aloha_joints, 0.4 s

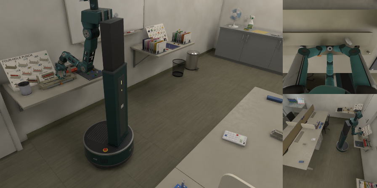R joints 9 12 99 29 -83 135, 491 -13 46, 1 0 -100, -77 -63 0, 20, tips 0 -21 152, 18 10 152, -11 6 149. Torso joints 675. Base. Camera -907 1329 950, 32 -79 -52, -92 -39 2
[0.159, 0.204, 1.732, 0.505, -1.441, 2.358, 0.13, 0.000, -0.021, 0.152, 0.018, 0.010, 0.152, -0.011, 0.006, 0.149, 0.675, 0.000, 0.000, 0.000]

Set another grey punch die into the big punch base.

[0.212, 0.189, 1.841, 0.491, -1.514, 2.417, 0.15, 0.000, -0.021, 0.152, 0.019, 0.011, 0.153, -0.014, 0.008, 0.151, 0.675, 0.000, 0.000, 0.000]
